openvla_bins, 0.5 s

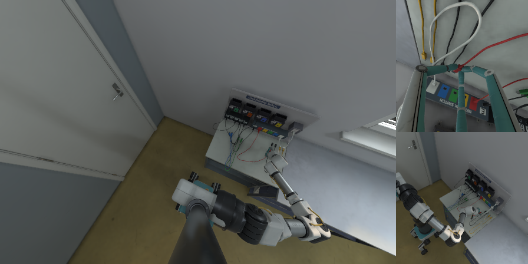R 627 167 1166, 27 -12 96, -88 -43 20, 4, tips 0 -18 197, 1 2 200, -5 1 201. Base. Camera 1942, -1 -42 -91

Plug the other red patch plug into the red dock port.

95 126 50 130 126 123 107 128 133 125 123 125 122 134 125 121 128 128 128
